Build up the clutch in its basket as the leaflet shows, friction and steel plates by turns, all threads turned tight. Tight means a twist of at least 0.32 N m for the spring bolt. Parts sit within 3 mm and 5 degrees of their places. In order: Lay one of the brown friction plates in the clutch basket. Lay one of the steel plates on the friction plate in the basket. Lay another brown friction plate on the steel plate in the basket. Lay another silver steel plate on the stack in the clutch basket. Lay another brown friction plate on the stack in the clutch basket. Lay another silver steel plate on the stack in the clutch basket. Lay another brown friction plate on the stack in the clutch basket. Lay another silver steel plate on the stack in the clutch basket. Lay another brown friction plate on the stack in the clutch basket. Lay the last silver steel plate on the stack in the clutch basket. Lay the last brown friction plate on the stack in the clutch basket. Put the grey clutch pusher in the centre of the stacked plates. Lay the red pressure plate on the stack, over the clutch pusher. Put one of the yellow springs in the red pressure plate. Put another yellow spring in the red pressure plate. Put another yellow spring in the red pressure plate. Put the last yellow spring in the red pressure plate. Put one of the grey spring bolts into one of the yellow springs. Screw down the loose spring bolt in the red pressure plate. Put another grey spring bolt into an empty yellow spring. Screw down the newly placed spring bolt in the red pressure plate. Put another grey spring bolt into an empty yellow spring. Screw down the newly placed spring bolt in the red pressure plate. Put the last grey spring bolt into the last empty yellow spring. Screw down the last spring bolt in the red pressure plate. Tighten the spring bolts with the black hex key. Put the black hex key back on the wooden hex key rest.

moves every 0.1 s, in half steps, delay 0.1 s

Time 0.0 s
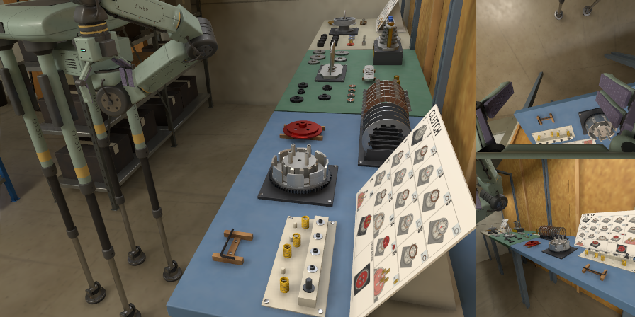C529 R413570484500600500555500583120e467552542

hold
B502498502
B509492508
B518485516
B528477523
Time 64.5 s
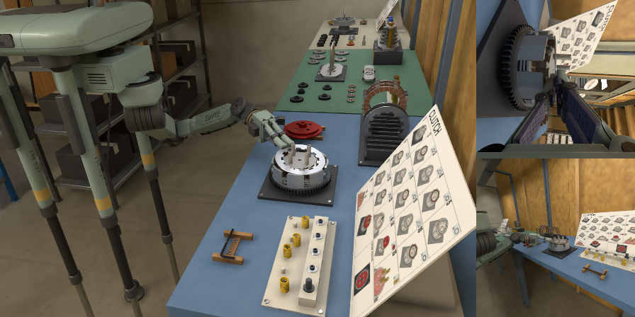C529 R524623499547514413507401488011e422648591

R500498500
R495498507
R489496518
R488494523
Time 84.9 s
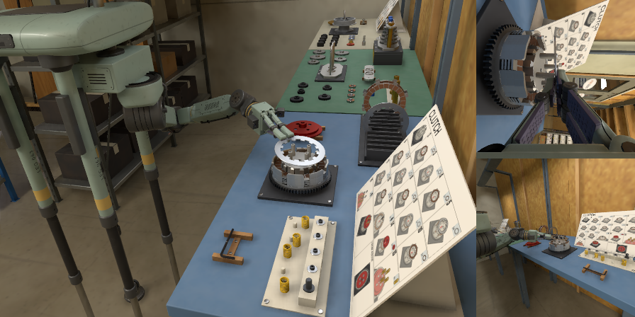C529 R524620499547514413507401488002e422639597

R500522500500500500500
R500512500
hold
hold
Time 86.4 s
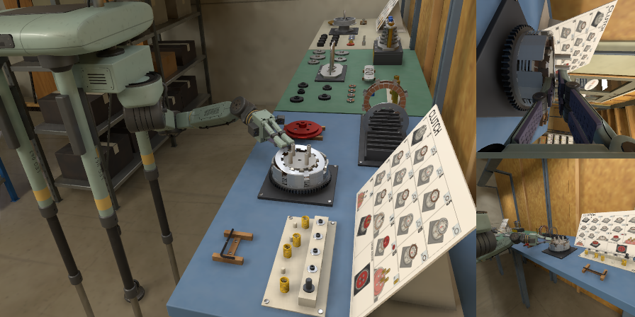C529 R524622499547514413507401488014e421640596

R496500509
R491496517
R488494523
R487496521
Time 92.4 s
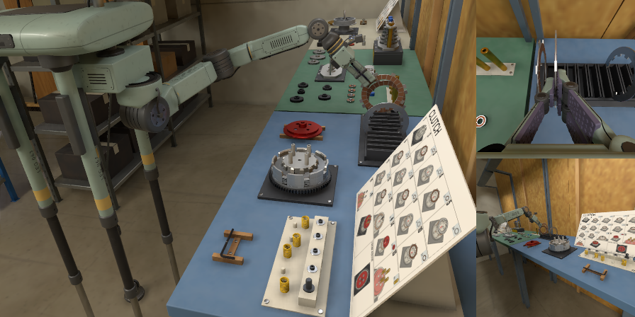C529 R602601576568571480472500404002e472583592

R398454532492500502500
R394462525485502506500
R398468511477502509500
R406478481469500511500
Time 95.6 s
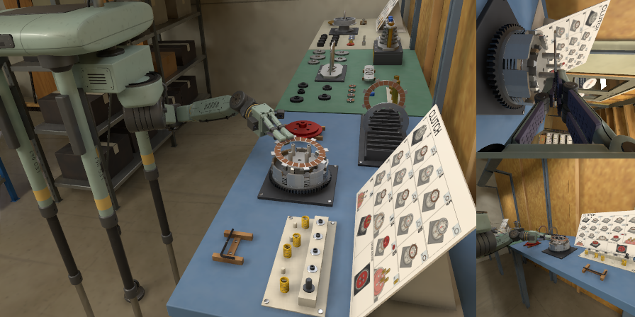C529 R524620499547513413506401488002e422636599

R500522500
R499512498
R500504500
hold
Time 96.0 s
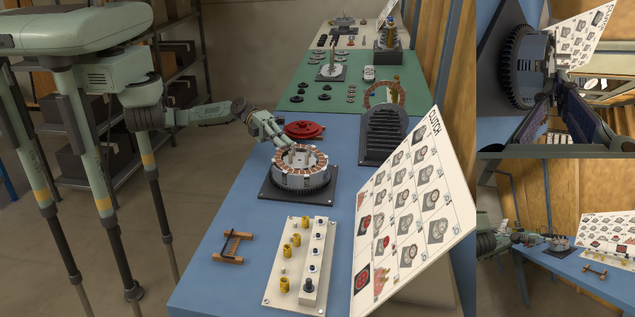C529 R524623499547514413507401488002e421638598

hold
R500500500
R500500500500500500510
R500498500500500500503
hold
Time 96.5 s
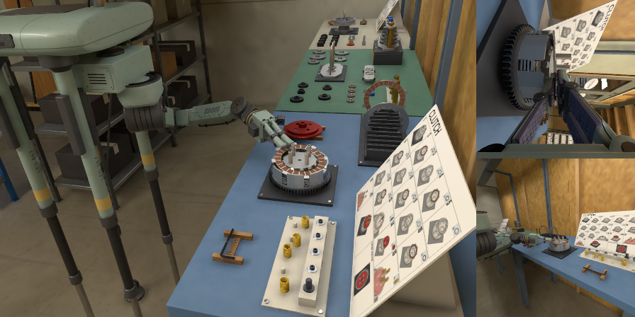C529 R524623499546514413507401488010e421637598

R500498500
R499496503
R494496510
R489496518
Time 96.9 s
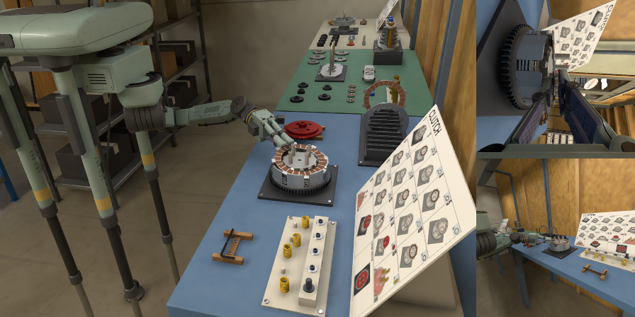C529 R524622500546514413507401488008e420637598

R487496521
R489496520
R494498513
hold
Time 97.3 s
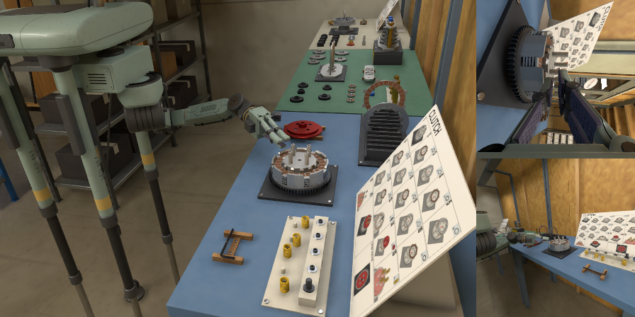C529 R522622504547514413506401488008e416638597

hold
hold
R499492503
R498482508
R501468513503498498500
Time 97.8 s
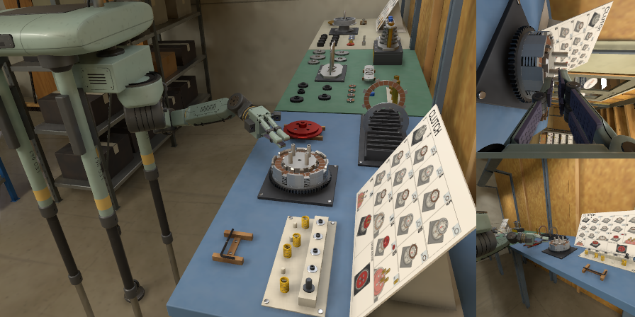C529 R522620504547514413507401488008e416637598

R511460519510498494500
R532460528521496488500
R553470536529494483500
R574480540541490479500
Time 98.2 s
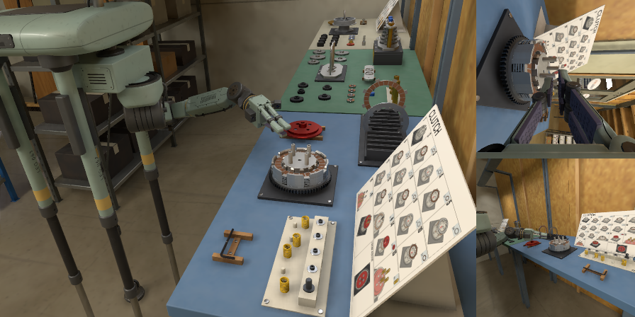C529 R526613509549521416501403477008e421626603

R589488541548490475505
R595492540552492474500e565410516
R596494541553494476500
R594492542554496478500
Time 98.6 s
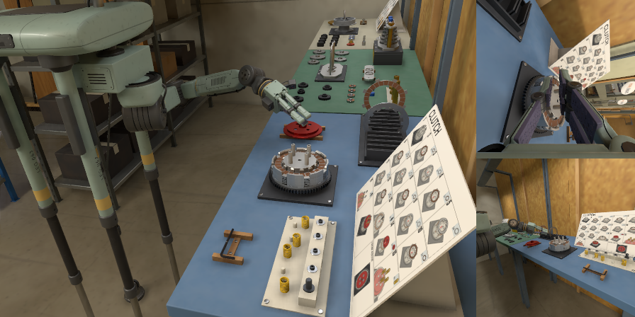C529 R544610518559539429488417445013e435607606

R598492545558498480500
R594496542557498483500
R595494544558500485500
R592496543557502487500
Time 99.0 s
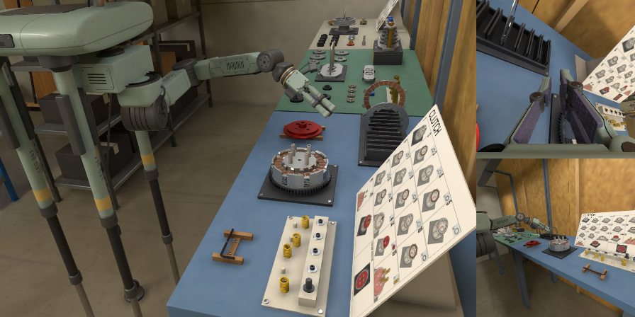C529 R565609527565556449479449417013e450588603

R592494543558504489500
R584494541553504492500
R571496535546504496500
R553498527533504497500
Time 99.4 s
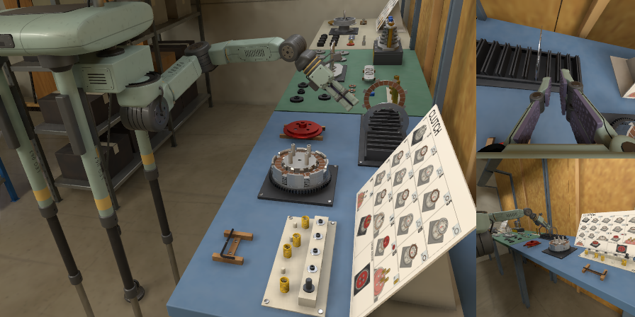C529 R583607535567568471473486405013e464576595

R531500517522502499500
R515502510
hold
hold
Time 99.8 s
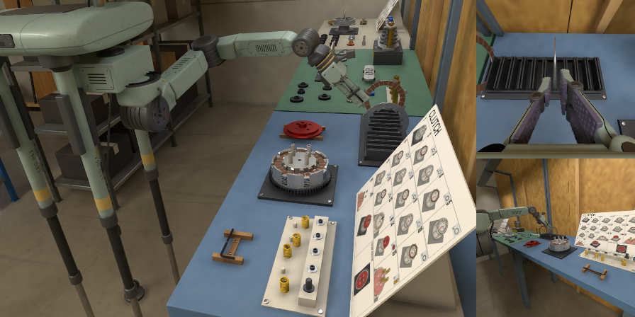C529 R589607538568571480471500404013e468573592

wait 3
R500502500
hold
R500502500
hold
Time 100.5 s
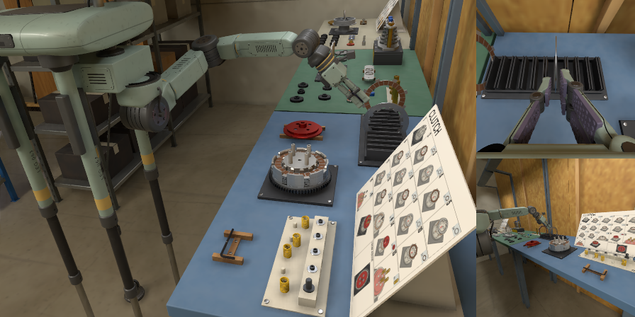C529 R589607538568571480471500404013e468573592

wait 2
R505506497
R513514495
R524524493
R530528492
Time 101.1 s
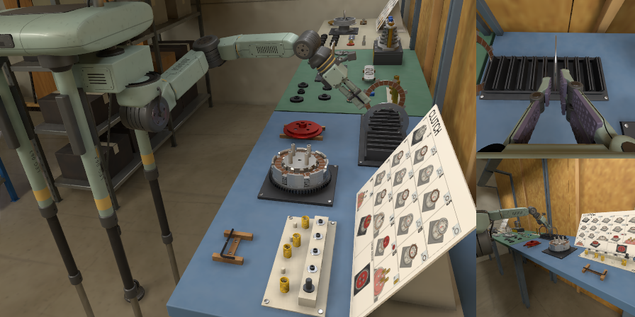C529 R591609538567571480471500404013e470575591

R525526492
R517518493
R508508498
hold
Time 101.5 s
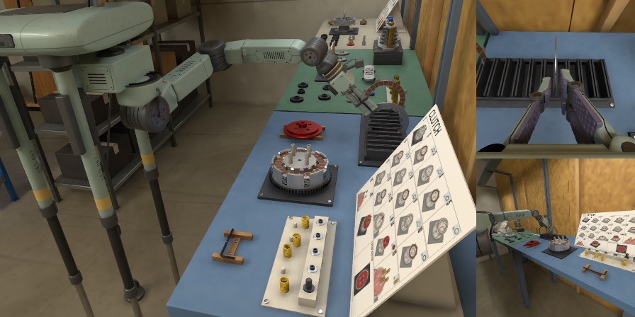C529 R596614536567571479471499404013e474577589

hold
R500500500502500499487
hold
hold
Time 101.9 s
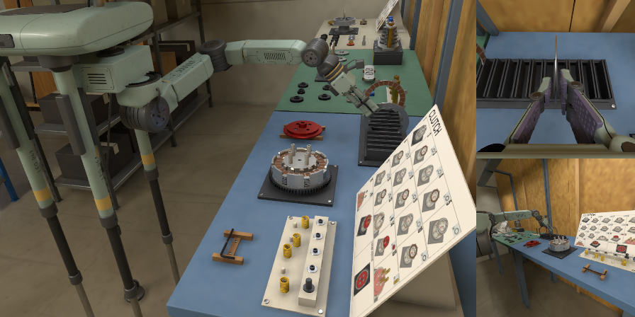C529 R596614536568571480471500404013e474577589

hold
hold
hold
hold
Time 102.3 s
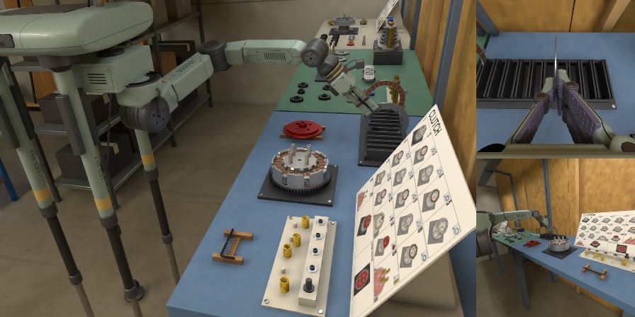C529 R596614536568571480471500404002e474577589

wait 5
R500498500
hold
hold
R500490500
R498480501
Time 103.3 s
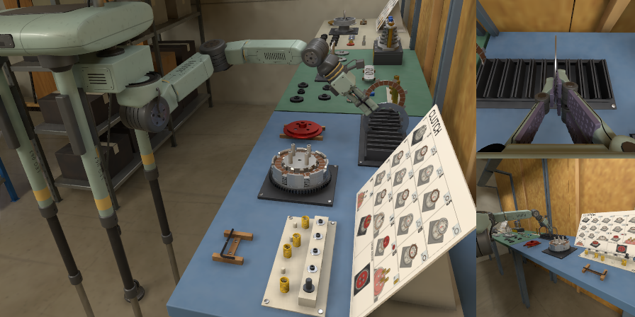C529 R596614536568571480471500404002e474576589

R494464501
R484452505
R463442512
R442438520
